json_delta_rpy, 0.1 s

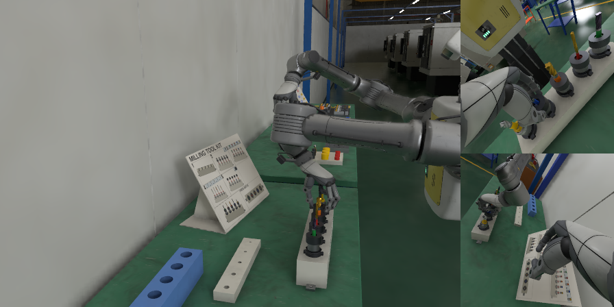R 587 -389 354, 0 0 -100, 40 92 0, 8, tips 17 34 123, 18 68 124, 7 47 80, -11 43 71. L 430 -86 128, 0 0 -100, 96 -27 0, 34, tips 15 -26 134, 26 -76 135, 7 -77 135, -11 -44 66. Base. Camera 341 1155 627, 29 -92 -25, -96 -29 -2

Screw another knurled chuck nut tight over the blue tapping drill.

{"left": {"position": {"x": -0.1, "y": -0.2, "z": 0.4}, "rotation": {"roll": 0.0, "pitch": 0.1, "yaw": -9.0}, "grip": 0.19, "thumb": {"thumb_x": -0.6, "thumb_y": 5.3, "thumb_z": 1.1}, "index": {"index_x": 0.6, "index_y": -3.6, "index_z": 0.3}, "middle": {"middle_x": -0.1, "middle_y": -3.6, "middle_z": 1.2}}}
